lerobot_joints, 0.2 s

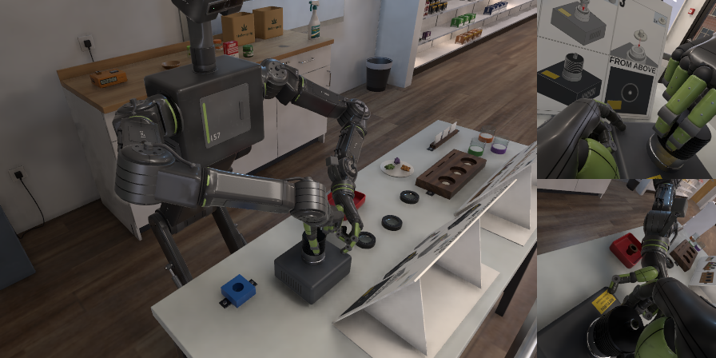R joints 100 28 -112 86 -43 56 108, 460 -39 122, 0 1 -100, -33 94 1, 41, tips 3 19 123, 24 76 126, 6 73 125, -10 43 56, -22 42 51. L joints 48 49 -77 114 20 -22 111, 460 21 75, -1 -85 -52, -100 1 -1, 55, tips 14 4 116, 15 -88 122, 6 -43 74, -10 -40 66, -21 -39 60. Torso joints 449. Base. Camera 870 -567 734, -61 57 -55, 70 72 -3
{"right_j1.pos": 99.9, "right_j2.pos": 28.3, "right_j3.pos": -112.4, "right_j4.pos": 85.8, "right_j5.pos": -42.6, "right_j6.pos": 55.8, "right_j7.pos": 108.2, "right_grip.pos": 43, "right_thumb_x.pos": 3.3, "right_thumb_y.pos": 19.0, "right_thumb_z.pos": 122.9, "right_index_x.pos": 24.3, "right_index_y.pos": 76.4, "right_index_z.pos": 125.6, "right_middle_x.pos": 6.0, "right_middle_y.pos": 73.4, "right_middle_z.pos": 125.0, "right_ring_x.pos": -10.3, "right_ring_y.pos": 43.2, "right_ring_z.pos": 56.1, "right_little_x.pos": -22.0, "right_little_y.pos": 41.7, "right_little_z.pos": 51.0, "left_j1.pos": 48.0, "left_j2.pos": 49.0, "left_j3.pos": -77.1, "left_j4.pos": 113.6, "left_j5.pos": 19.8, "left_j6.pos": -21.9, "left_j7.pos": 110.7, "left_grip.pos": 57, "left_thumb_x.pos": 14.0, "left_thumb_y.pos": 4.3, "left_thumb_z.pos": 116.4, "left_index_x.pos": 15.2, "left_index_y.pos": -87.9, "left_index_z.pos": 122.2, "left_middle_x.pos": 6.4, "left_middle_y.pos": -43.2, "left_middle_z.pos": 73.9, "left_ring_x.pos": -9.8, "left_ring_y.pos": -39.9, "left_ring_z.pos": 66.0, "left_little_x.pos": -21.0, "left_little_y.pos": -38.7, "left_little_z.pos": 59.8, "t1.pos": 448.8, "forward.pos": 0.0, "left.pos": 0.0, "turn_left.pos": 0.0}

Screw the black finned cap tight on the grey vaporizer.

{"right_j1.pos": 100.3, "right_j2.pos": 29.0, "right_j3.pos": -112.8, "right_j4.pos": 87.2, "right_j5.pos": -42.8, "right_j6.pos": 55.1, "right_j7.pos": 109.2, "right_grip.pos": 29, "right_thumb_x.pos": 2.3, "right_thumb_y.pos": 19.0, "right_thumb_z.pos": 122.9, "right_index_x.pos": 25.3, "right_index_y.pos": 76.4, "right_index_z.pos": 125.6, "right_middle_x.pos": 5.0, "right_middle_y.pos": 73.4, "right_middle_z.pos": 125.0, "right_ring_x.pos": -10.4, "right_ring_y.pos": 43.5, "right_ring_z.pos": 55.9, "right_little_x.pos": -21.4, "right_little_y.pos": 41.2, "right_little_z.pos": 51.4, "left_j1.pos": 47.6, "left_j2.pos": 48.9, "left_j3.pos": -77.2, "left_j4.pos": 113.4, "left_j5.pos": 19.5, "left_j6.pos": -22.5, "left_j7.pos": 110.7, "left_grip.pos": 71, "left_thumb_x.pos": 13.0, "left_thumb_y.pos": 12.3, "left_thumb_z.pos": 120.4, "left_index_x.pos": 12.2, "left_index_y.pos": -99.9, "left_index_z.pos": 125.2, "left_middle_x.pos": 6.4, "left_middle_y.pos": -43.6, "left_middle_z.pos": 73.2, "left_ring_x.pos": -9.8, "left_ring_y.pos": -39.9, "left_ring_z.pos": 66.0, "left_little_x.pos": -20.8, "left_little_y.pos": -38.6, "left_little_z.pos": 59.9, "t1.pos": 448.7, "forward.pos": -0.1, "left.pos": 0.0, "turn_left.pos": 0.0}
